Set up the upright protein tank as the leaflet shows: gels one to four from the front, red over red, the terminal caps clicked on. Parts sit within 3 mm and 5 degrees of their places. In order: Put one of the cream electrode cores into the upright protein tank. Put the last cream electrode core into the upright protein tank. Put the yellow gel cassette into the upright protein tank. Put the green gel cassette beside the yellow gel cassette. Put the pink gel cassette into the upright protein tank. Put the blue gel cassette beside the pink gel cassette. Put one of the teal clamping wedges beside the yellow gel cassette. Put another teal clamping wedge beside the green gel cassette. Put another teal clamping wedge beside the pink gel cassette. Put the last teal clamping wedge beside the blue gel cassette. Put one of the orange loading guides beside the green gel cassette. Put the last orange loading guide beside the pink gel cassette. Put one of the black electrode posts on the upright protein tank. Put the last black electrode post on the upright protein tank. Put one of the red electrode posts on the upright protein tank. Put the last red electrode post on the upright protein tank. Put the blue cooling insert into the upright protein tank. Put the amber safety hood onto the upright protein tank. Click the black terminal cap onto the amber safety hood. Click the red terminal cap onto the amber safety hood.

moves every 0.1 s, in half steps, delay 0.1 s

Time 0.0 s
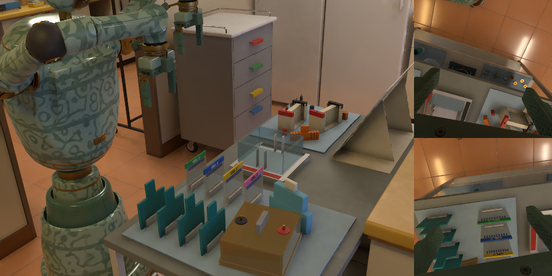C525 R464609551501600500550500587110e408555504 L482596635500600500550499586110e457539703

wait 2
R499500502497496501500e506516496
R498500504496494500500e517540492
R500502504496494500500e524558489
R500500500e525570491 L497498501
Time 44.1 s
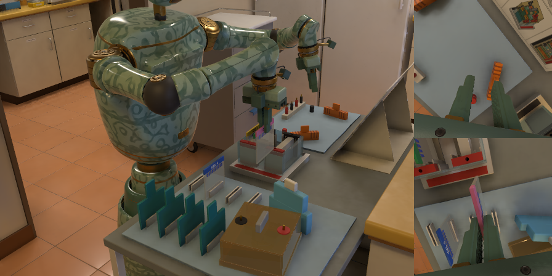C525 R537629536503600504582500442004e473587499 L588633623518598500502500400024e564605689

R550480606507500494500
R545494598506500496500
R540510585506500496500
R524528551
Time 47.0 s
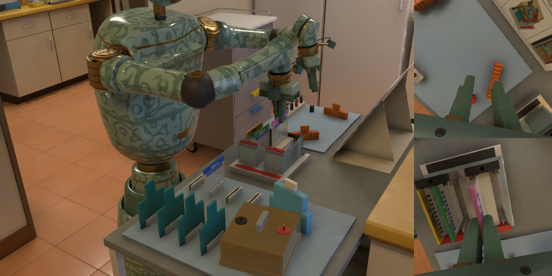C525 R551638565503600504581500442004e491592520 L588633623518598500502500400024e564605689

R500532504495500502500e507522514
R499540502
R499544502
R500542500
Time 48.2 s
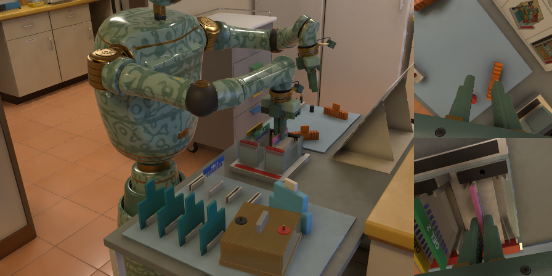C525 R552652566500600500581499442004e493600523 L588633623518598500502500400024e564605689

hold
hold
R497496501
R498478499
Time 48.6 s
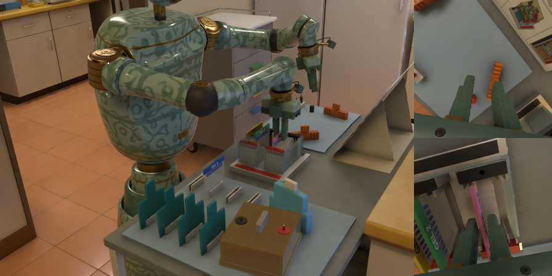C525 R552652566501600500581499442014e493600523 L588633623518598500502500400024e564605689

R497456497
R483442488499500502500
R464442478501500503503
R437460458
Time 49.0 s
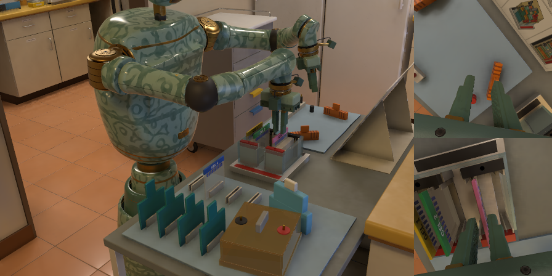C525 R550645565500600499581499442014e492595521 L588633623518598500502500400024e564605689

R417482445500498500500e442502423
R405494438e430510420
R405498438e424508424
R403498437e418504428
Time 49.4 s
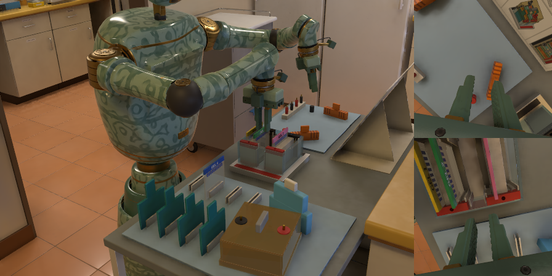C525 R535639555501600500582499442017e481594506 L588633623518598500502499400024e564605689

R405498438499500502503e413502434
R405496438e407500443
R404498439
R410510442
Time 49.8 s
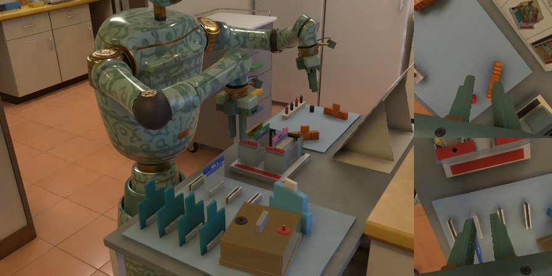C525 R515639541502600499582498443020e462594492 L588633623518598500502499400024e564605689

R422524449
R451536468
R477544488
R494530498
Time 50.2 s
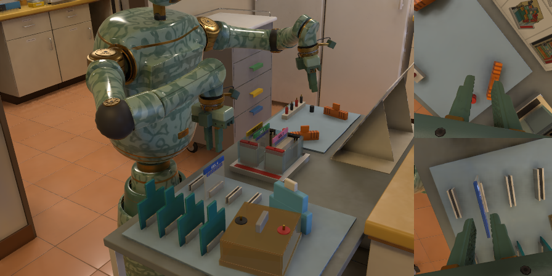C525 R500643531501600499582498442020e444596485 L588633623518598500502499400024e564605689

hold
hold
hold
R499518502
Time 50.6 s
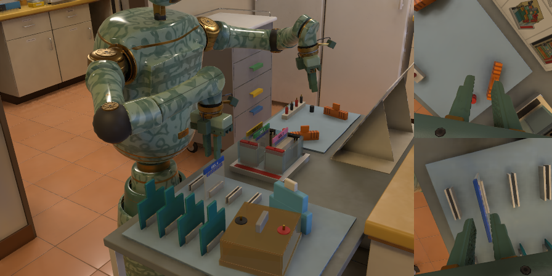C525 R499647530501600499582499442020e443598485 L588633623518598500502500400024e564605689

R500536500502500501500
R500544500
R500540500
R499524502
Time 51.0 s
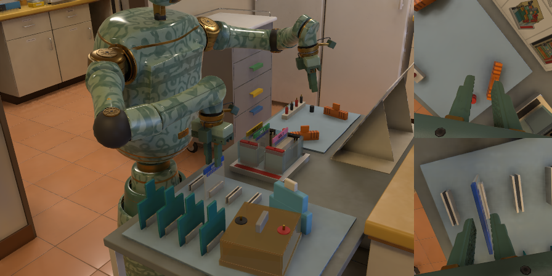C525 R499654530500600500582500442020e442602486 L588633623518598500502500400024e564605689

R497508501500500500480
hold
hold
hold
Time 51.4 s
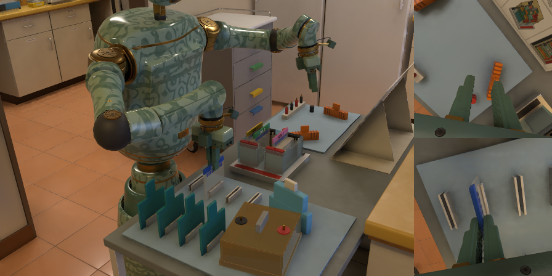C525 R499657530500600500582500442004e442603486 L588633623518598500502500400024e564605689

R500496500
R500476500
R500452500
R503430503
R510416507
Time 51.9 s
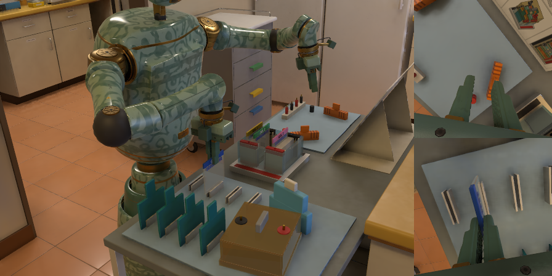C525 R499650530500600500582500442004e442601486 L588633623518598500502500400024e564605689

R528412516501500498500
R548418525e557464514
R571436537503500497500
R587454546
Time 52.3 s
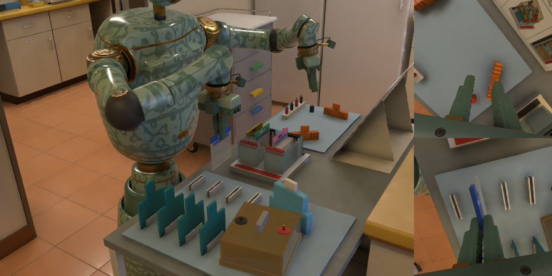C525 R507632535501600501582500442004e450592487 L588633623518598500502500400024e564605689

R597468552504500495500
R603476555505500493500
R605478556505500493500
R605480556505500493500
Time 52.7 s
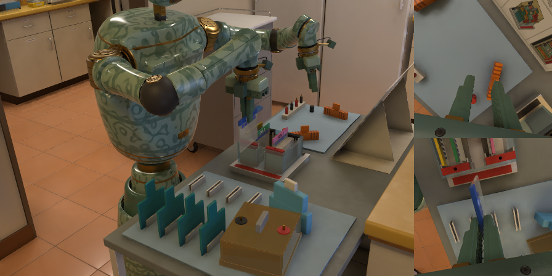C525 R528625546503600505582500442004e469587496 L588633623518598500502500400024e565605689

R605480556505500493500
R601486554507502494500e570494576
R589510547e557512570
R569538536502500494500
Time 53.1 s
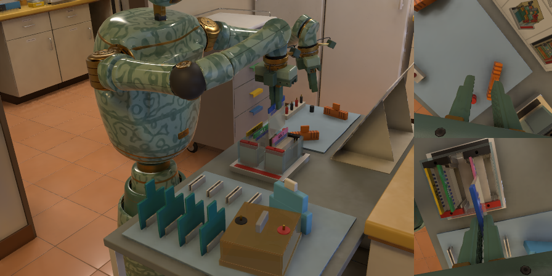C525 R549622557505599509581501442004e486584512 L588633623518598500502500400024e565605689

R542550520
R515548506502500496500
R501530498
R499510497
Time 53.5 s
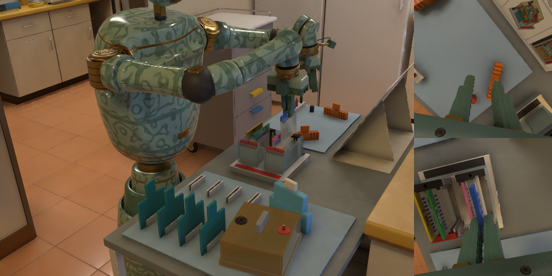C525 R557632561507599510582500442004e491589519 L588633623518598500502500400024e564605689

hold
hold
hold
hold
R497504501
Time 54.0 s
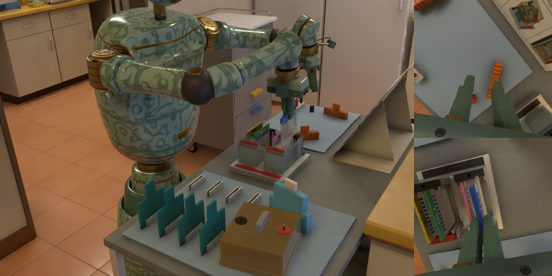C525 R557632561507599510582500442004e491590519 L588633623518598500502500400024e564605689

R497510501499502502500
R498512499
R498508499500500500500
R497504501
